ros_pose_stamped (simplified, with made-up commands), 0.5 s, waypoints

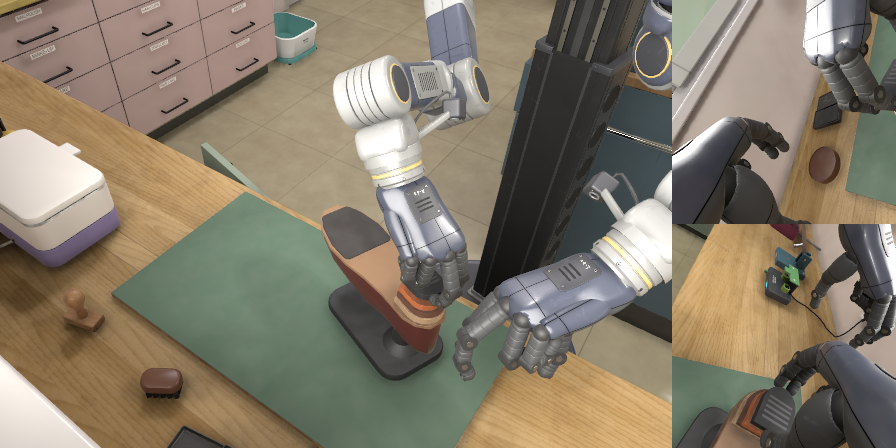R 569 161 192, 0 0 -100, 21 98 0, 43, tips 15 15 124, 24 74 126, 5 74 125, -10 42 59, -22 41 54. L 628 306 229, 34 6 -94, -77 60 -24, 75, tips 15 -2 124, 24 -91 126, 7 -91 125, -10 -40 66, -21 -39 60. Base. Camera 969 412 718, -51 -52 -69, -72 69 0
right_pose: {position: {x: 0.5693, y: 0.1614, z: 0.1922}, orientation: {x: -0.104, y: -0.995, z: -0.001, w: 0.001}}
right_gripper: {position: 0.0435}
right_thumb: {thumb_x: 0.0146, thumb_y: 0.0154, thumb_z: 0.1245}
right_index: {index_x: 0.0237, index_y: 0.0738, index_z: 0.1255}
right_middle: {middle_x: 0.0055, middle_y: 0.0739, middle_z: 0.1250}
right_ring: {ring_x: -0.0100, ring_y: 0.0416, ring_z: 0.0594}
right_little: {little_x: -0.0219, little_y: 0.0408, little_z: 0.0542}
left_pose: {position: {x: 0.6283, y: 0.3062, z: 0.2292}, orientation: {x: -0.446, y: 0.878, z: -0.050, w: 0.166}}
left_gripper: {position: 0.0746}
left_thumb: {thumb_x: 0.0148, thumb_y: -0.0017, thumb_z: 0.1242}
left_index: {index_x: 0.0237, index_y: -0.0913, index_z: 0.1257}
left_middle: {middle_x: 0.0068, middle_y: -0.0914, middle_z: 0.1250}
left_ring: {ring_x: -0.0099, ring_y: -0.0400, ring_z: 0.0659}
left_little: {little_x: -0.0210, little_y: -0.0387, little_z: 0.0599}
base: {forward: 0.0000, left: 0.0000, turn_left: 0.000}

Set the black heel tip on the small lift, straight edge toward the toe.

right_pose: {position: {x: 0.5689, y: 0.1612, z: 0.1821}, orientation: {x: -0.104, y: -0.995, z: -0.001, w: 0.001}}
right_gripper: {position: 0.0417}
right_thumb: {thumb_x: 0.0145, thumb_y: 0.0153, thumb_z: 0.1245}
right_ring: {ring_x: -0.0105, ring_y: 0.0411, ring_z: 0.0592}
right_little: {little_x: -0.0208, little_y: 0.0400, little_z: 0.0536}
left_pose: {position: {x: 0.6283, y: 0.3063, z: 0.2293}, orientation: {x: -0.446, y: 0.878, z: -0.049, w: 0.167}}
left_gripper: {position: 0.0743}
left_thumb: {thumb_x: 0.0148, thumb_y: -0.0018, thumb_z: 0.1243}
left_index: {index_x: 0.0237, index_y: -0.0915, index_z: 0.1257}
left_middle: {middle_x: 0.0067, middle_y: -0.0916, middle_z: 0.1251}
left_ring: {ring_x: -0.0100, ring_y: -0.0400, ring_z: 0.0654}
left_little: {little_x: -0.0206, little_y: -0.0387, little_z: 0.0600}
base: {forward: 0.0000, left: -0.0001, turn_left: 0.000}
